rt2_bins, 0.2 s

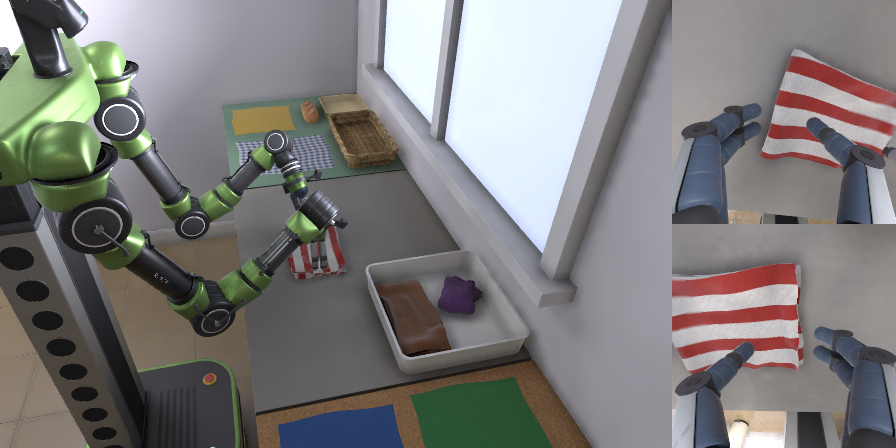R 532 24 67, 1 10 -99, -5 -99 -10, 66, tips 0 -42 145, 12 41 146, -12 40 146. L 539 218 68, 21 -5 -98, 18 -98 9, 49, tips 0 34 145, 12 -33 147, -12 -33 147. Base. Camera 346 -1033 975, 18 78 -60, 97 -23 -1

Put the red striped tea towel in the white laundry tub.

0 128 131 127 128 129 129 122 128 128 128 128 128 128 128 128 128 128 126 126 127 129 127 155 128 128 128 128 128 128 128 128 128 128 128 128
